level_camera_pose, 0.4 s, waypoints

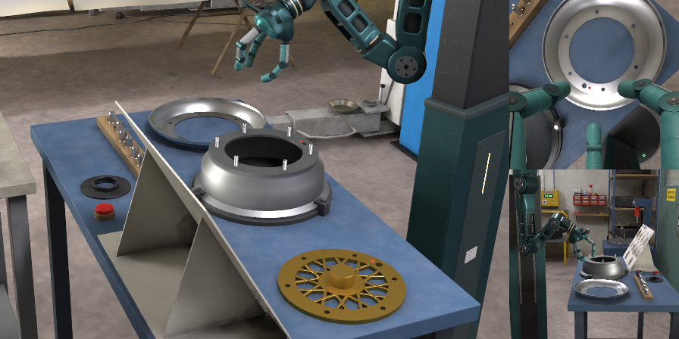R 22 644 1859, -42 91 -2, 71 35 61, 61, tips 0 -39 152, 33 19 152, -33 19 152. Base. Camera 813, 2 44 90, 100 -4 0
R506661715458591498571535561061t500500500i500500500m500500500 B500500500

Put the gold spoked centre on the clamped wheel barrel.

R506661714458591498571535561061 B386500499
